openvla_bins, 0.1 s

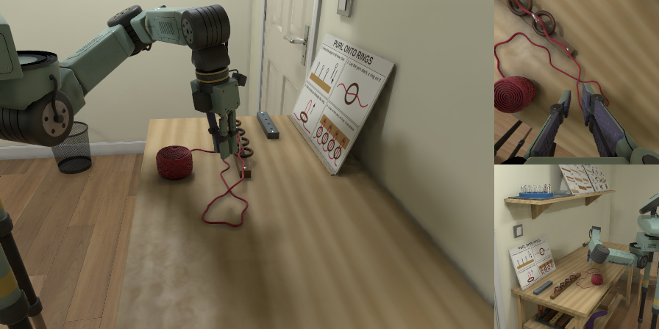R -52 -40 764, 9 84 54, 75 30 -59, 19. Base. Camera 462, 4 -87 -49

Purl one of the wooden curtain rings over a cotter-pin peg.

131 120 144 132 122 128 41 128 128 128
